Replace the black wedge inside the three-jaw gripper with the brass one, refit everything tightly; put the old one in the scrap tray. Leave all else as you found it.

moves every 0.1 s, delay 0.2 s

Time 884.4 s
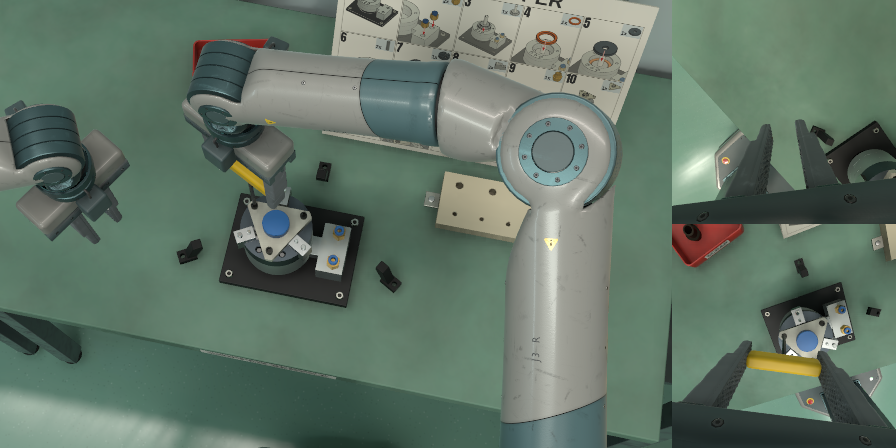C572 R475782358500600500585500447079e552693330 L425796347500600500565500576029e348721313

R500499498500425500500
R501499498500425500500
R501499499500425500500
R501499499500426500500e502517505
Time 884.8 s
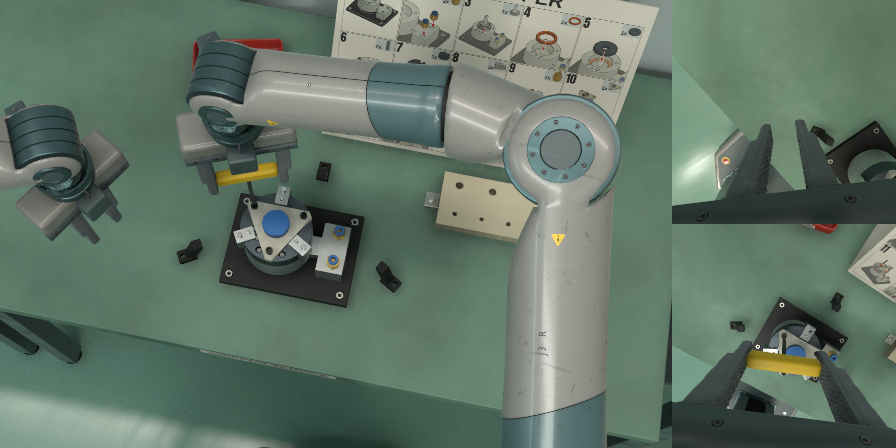C572 R474782358500600500595500530079e554700332 L425796347500600500565500576029e348720313

R501499498500426500500
R501499499500426500500
R501499498500425500500
R501499499500425500500
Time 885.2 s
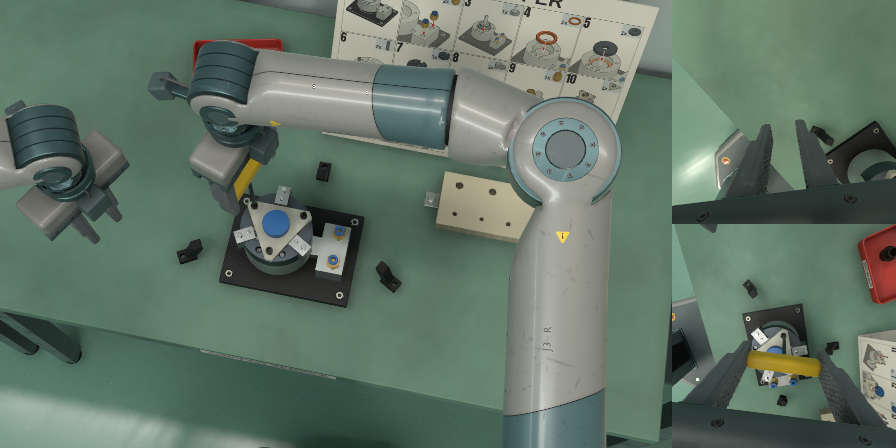C572 R474782358500600500539500592079e556706334 L425796347500600500565500576029e348720313

R501500498500425500500
R501499499500426500500e499513503
R501499498500428500500e499505501
R501499499500430500500
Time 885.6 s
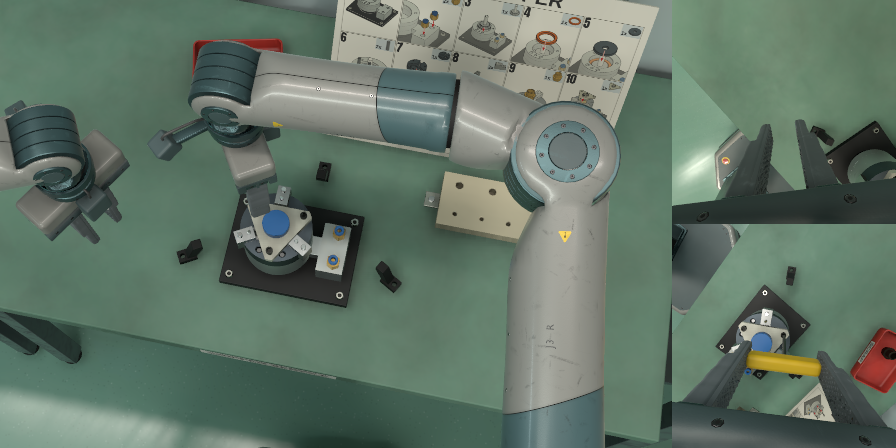C572 R474782358500600500454500589079e557711335 L425796347500600500565500576029e348720313

R501499499500430500500e499505501
R501499499500430500500
R502499499501429500500
R501499499501429500500
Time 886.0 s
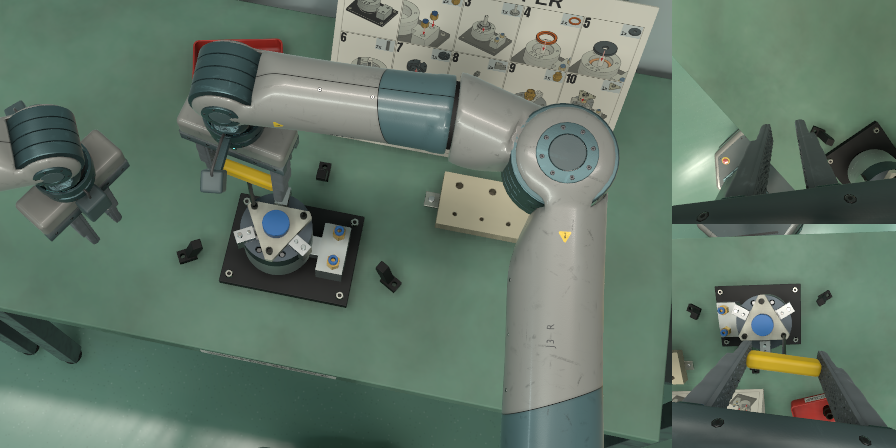C572 R474782358500600500403500526079e557713336 L425796347500600500565500576029e348721313

R501499499500429500500
R501499499500429499500
R501502499500443500500
R501506498501465500500
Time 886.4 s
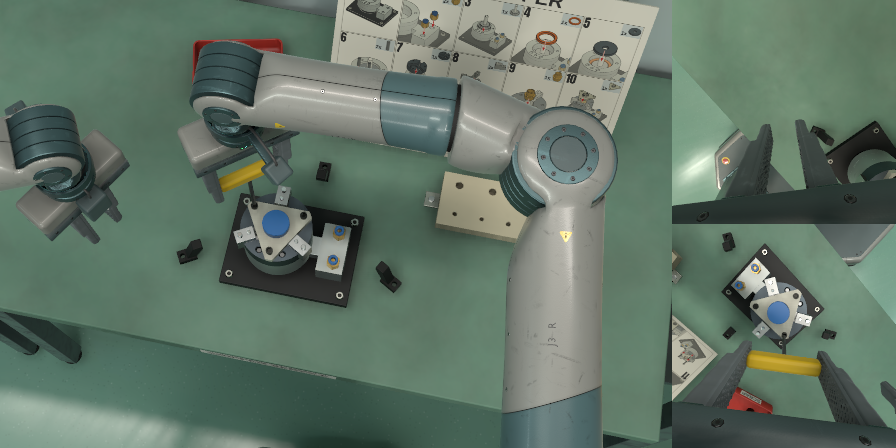C572 R475782358500600500415500447079e557717336 L425796347500600500565500576029e348720313

R501507499
R501504499
hold
hold
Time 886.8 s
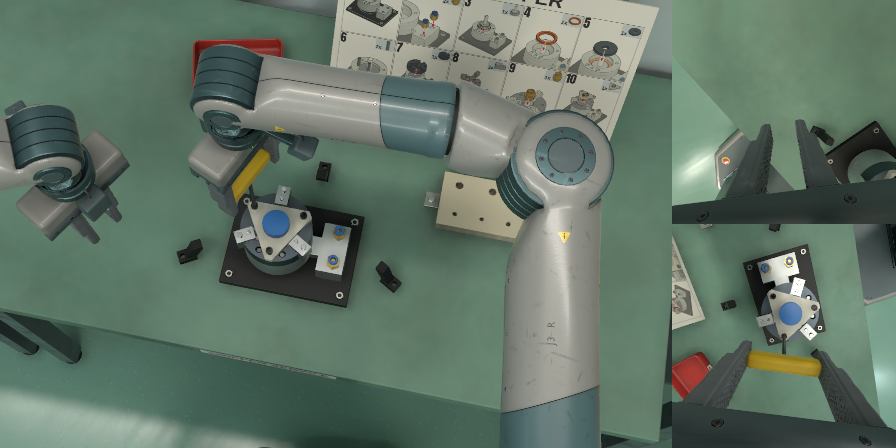C572 R475784358500600500443500418079e557720337 L425796347500600500565500576029e348720313

R501501499500524500500e500495499
R501501499500548500500
R501501499500567500500
R501501498500572500500
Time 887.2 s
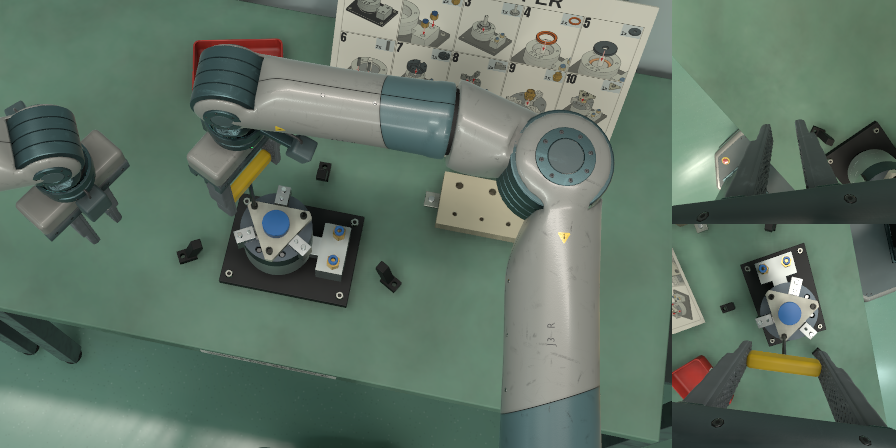C572 R475784358500600500434500425079e557719337 L425797347500600500565500576029e348720313

R501501498500573500500
R501501498501574500500
R501501499500574500500
R501501499500574500500
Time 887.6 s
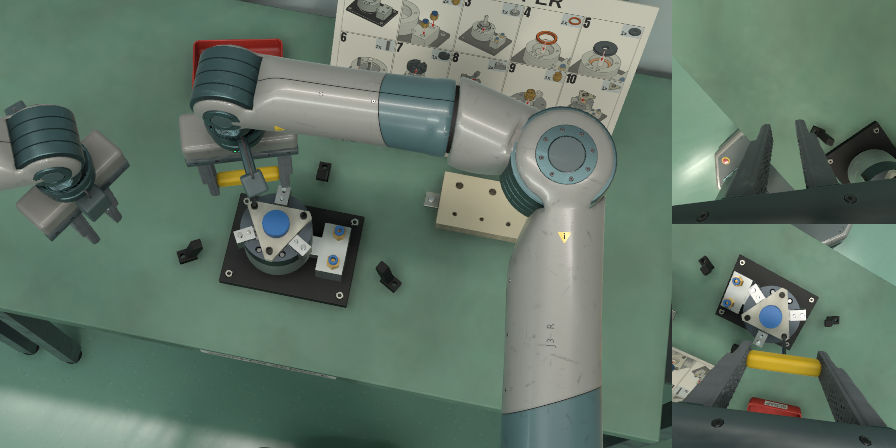C572 R475784358500600500400500497079e557716336 L425796347500600500565500576029e348721313

R501501499500574500500e497489498
R501501499501574500500
R500501499501574500500
R500501499501574500500
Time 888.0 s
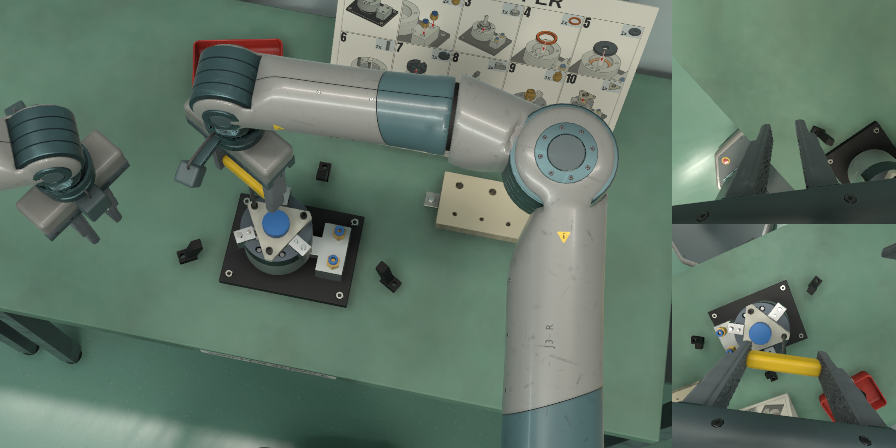C572 R475784358500600500432500573079e557713336 L425796347500600500565500576029e348721313

R500501499500574500500
R501501500500574500500e496487497
R501501500501574501500
R501501499501574500500
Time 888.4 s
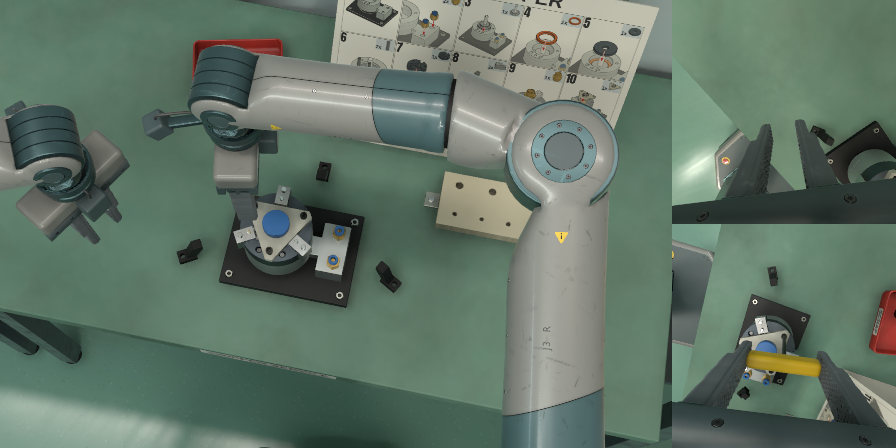C572 R474784358500600500510500599079e556709335 L425796347500600500565500576029e348721313

R501501499501574500500
R501501499501574500500e494483495
R501501500500574500500
R501501499501575500500
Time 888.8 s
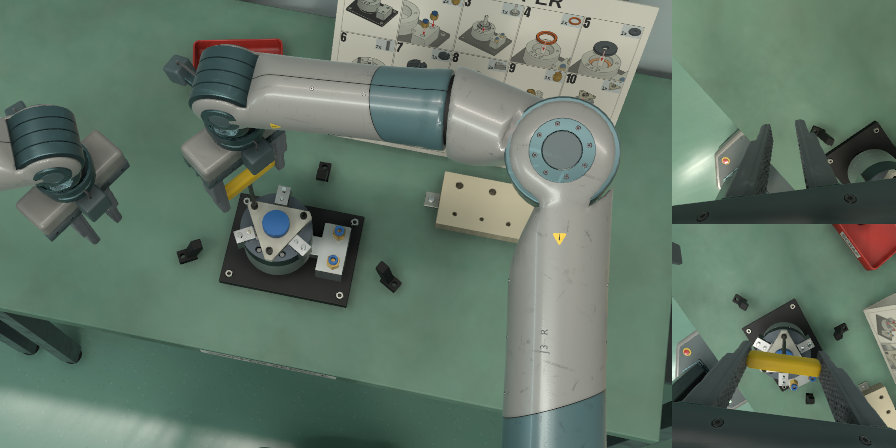C572 R474784358500600500582500558079e555704333 L425796347500600500565500576029e348720313

R501501499500577500500
R501501499501578500500
R501501499500578500500e489479492
R501501499500577500500
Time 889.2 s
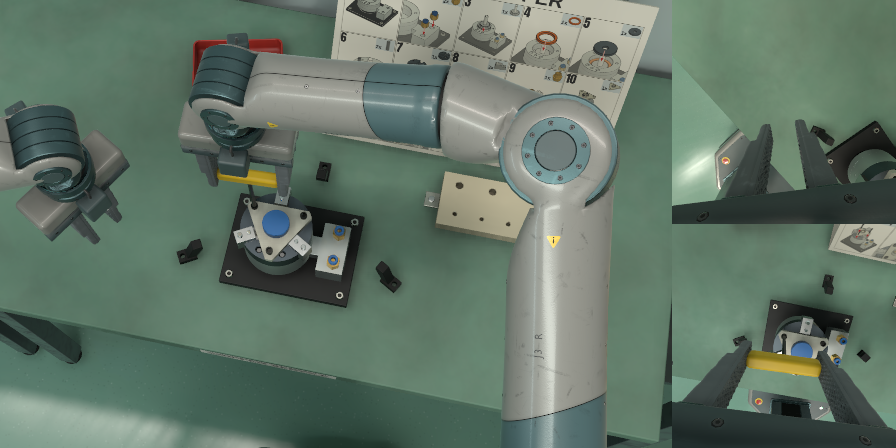C572 R474784358500600500599500486079e553697331 L425796347500600500565500576029e348720313

R501500499500570500500
R501496499501541499500
R501493499501507499500
R501492500501469500500
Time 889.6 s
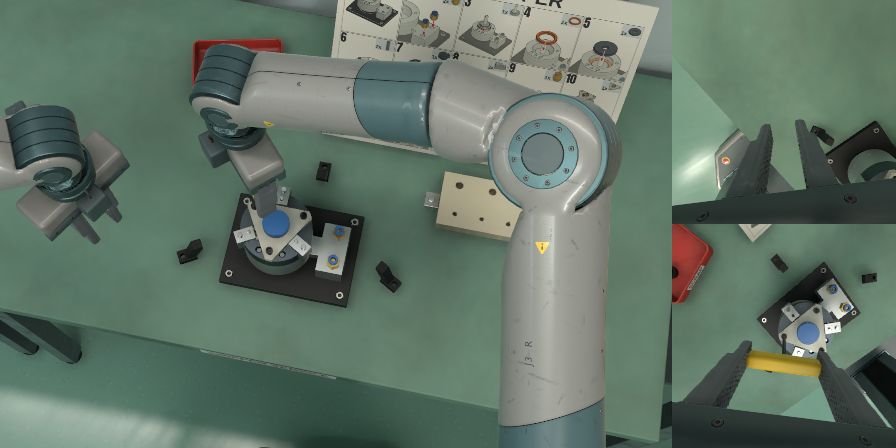C572 R475784358500600500544500410079e550690328 L425796347500600500565500576029e348720313

R501494500500445500500
R501497499500431500500
R501499499500427500500
R500499499500426500500
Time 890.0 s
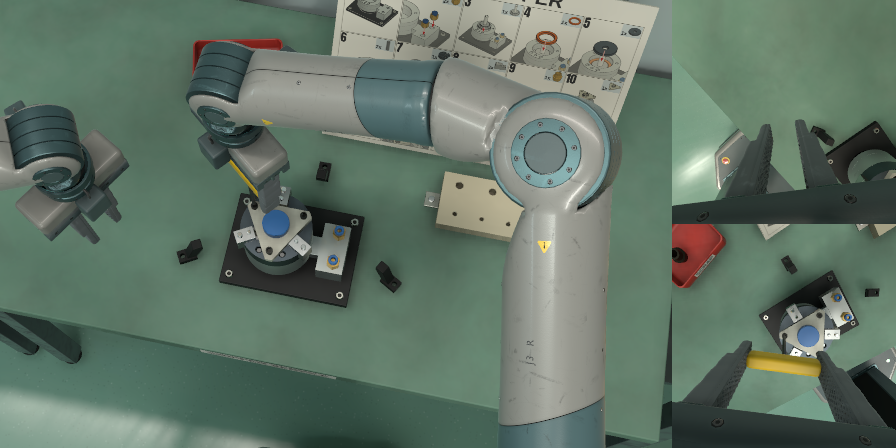C572 R474782358500600500571500430079e551690329 L425796347500600500565500576029e348720313

R500499498500425500500
R501499498500425500500e504520507
R501499498500425500500
R501499499500426500500
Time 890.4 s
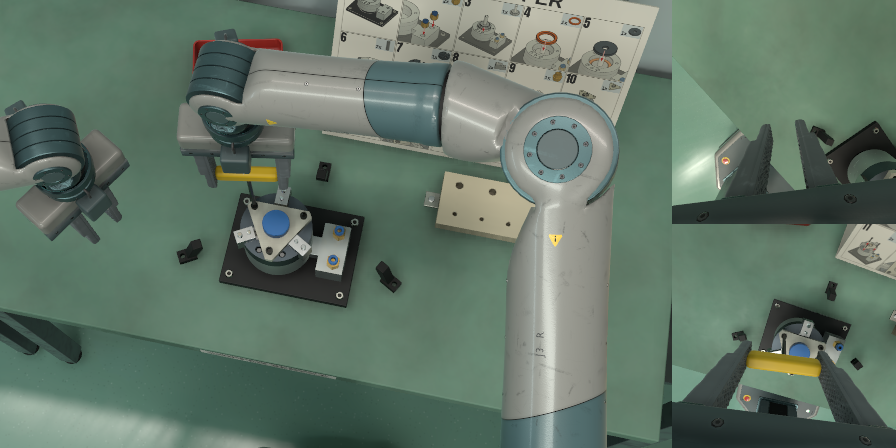C572 R474782358500600500600500509079e553698332 L425796347500600500565500576029e348720313

R501499498500426500500
R501499499500426500500
R501499498500425500500
R501499498500425500500e501516504
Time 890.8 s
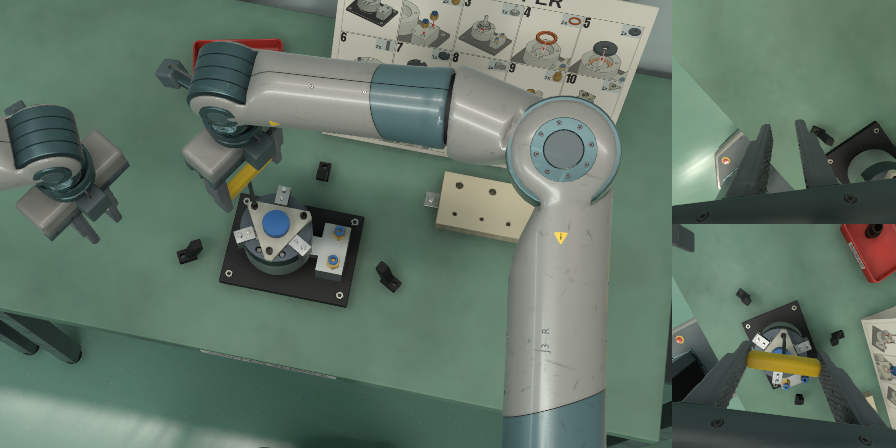C572 R474782358500600500566500575079e555704333 L425796347500600500565500576029e348720313

R501500498500425500500
R501499499500425500500
R501499499500425500500
R501499499500426500500
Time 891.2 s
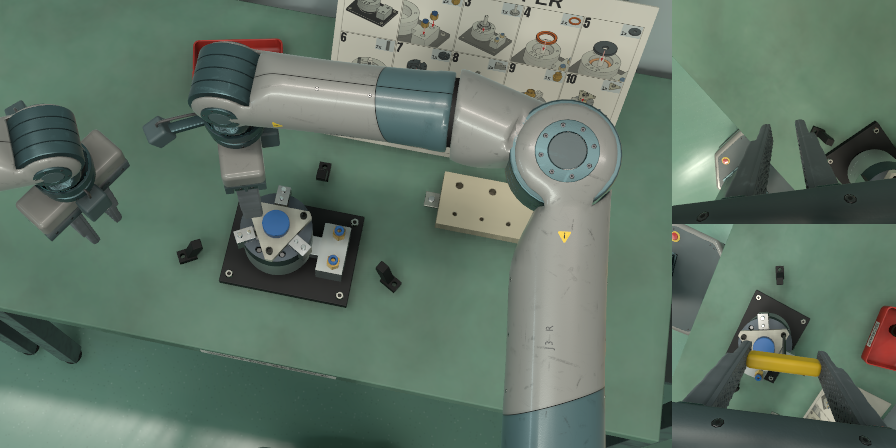C572 R474782358500600500485500599079e556709335 L425797347500600500565500576029e348721313

R501499498500426500500e498512503
R501499499500427500500
R501499499500427500500
R501499499500428500500
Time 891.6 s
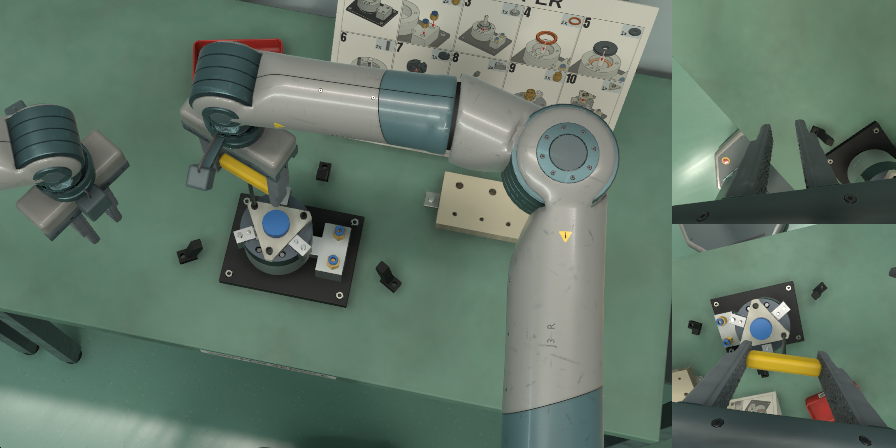C572 R474782358500600500410500543079e557714336 L425796347500600500565500576029e348721313

R502499499501429500500
R501499499501429500500
R501500499501431500500e499506501
R501503499500447499500
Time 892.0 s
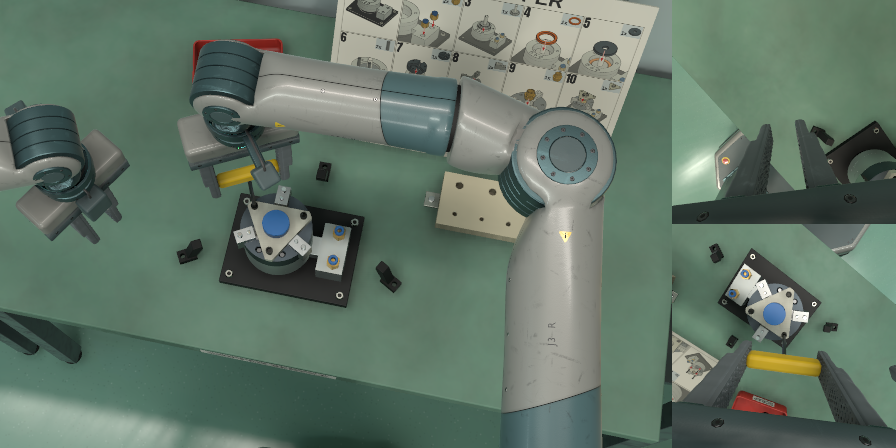C572 R475782358500600500408500461079e557717337 L425797347500600500565500576029e348720313

R501506499
R501506499500489500500
hold
R501501499501499500500
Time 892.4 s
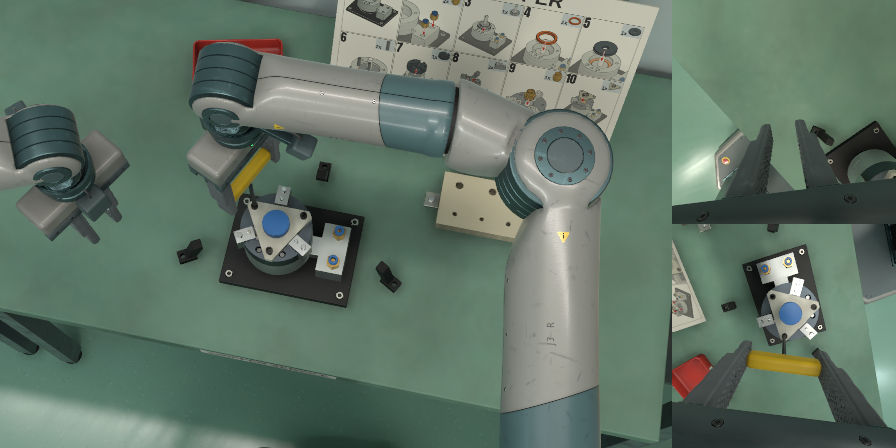C572 R475783358500600500442500419079e557719337 L425796347500600500565500576029e348720313

hold
hold
hold
R501501499500524500500
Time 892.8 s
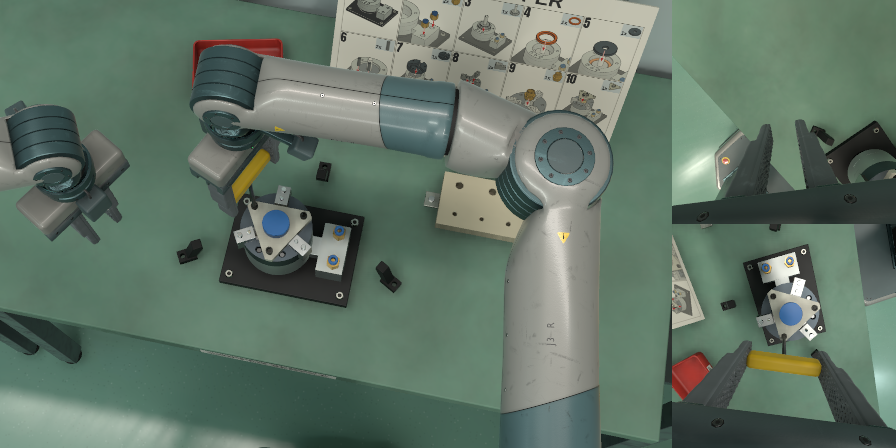C572 R475784358500600500444500417079e557720337 L425796347500600500565500576029e348720313

R502501499500548500500
R502501499501567500500
R501501498501572500500
R501501499501573500500
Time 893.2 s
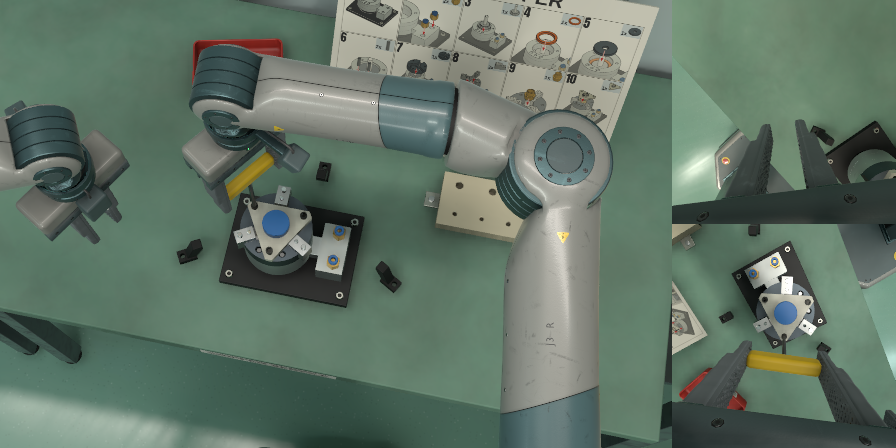C572 R475784358500600500421500438079e557719337 L425796347500600500565500576029e348720313

R501501499500574500500
R501501499500574501500
R501501499500574500500e499490498
R501501499501574500500
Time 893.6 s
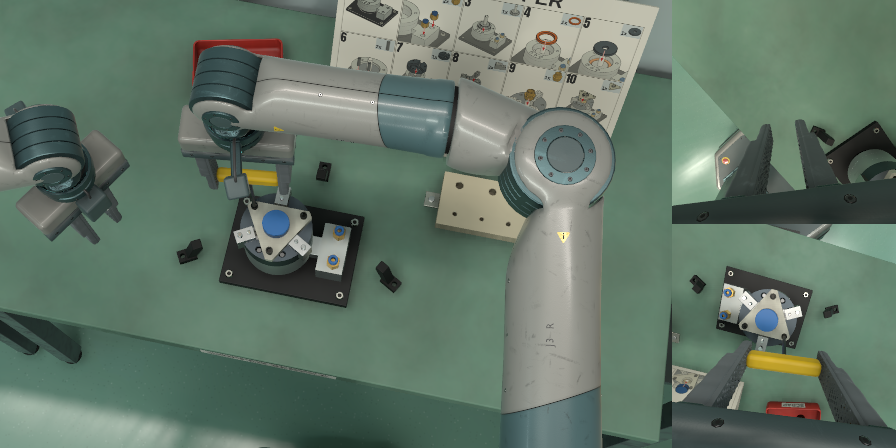C572 R475784358500600500402500518079e557717337 L425796347500600500565500576029e348720313

R500501499500574500500
R500501499501574500500
R500501499501574500500
R501501499501574500500
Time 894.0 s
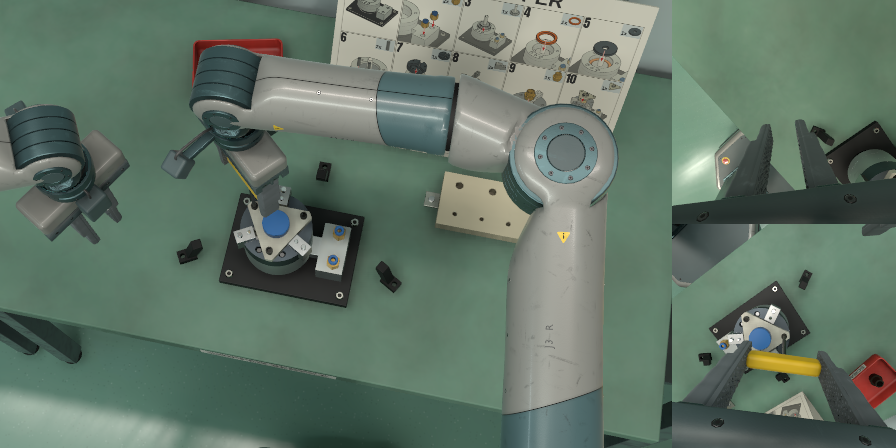C572 R474784358500600500440500580079e557713336 L425796347500600500565500576029e348721313

R501501499501574500500e497487497
R501501499500574500500
R501501500500574500500
R501501500501574500500
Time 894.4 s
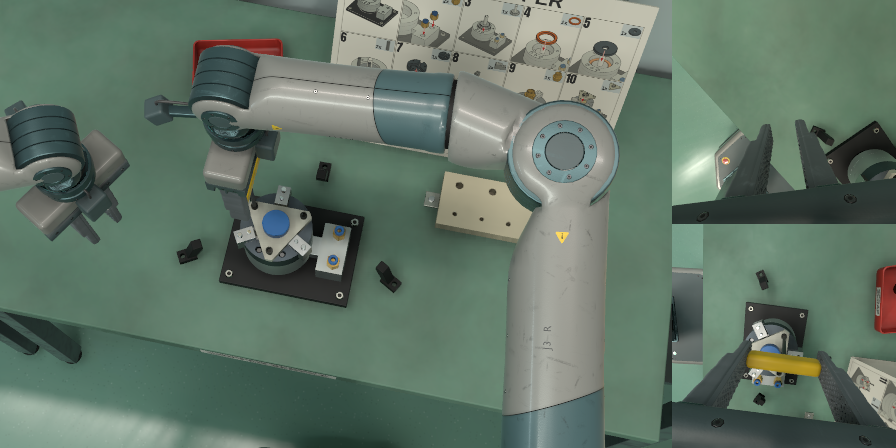C572 R474784358500600500531500595079e556709335 L425796347500600500565500576029e348721313

R501501499501574500500
R501501499501574500500e494482495
R501501499501574500500
R501501500500574500500
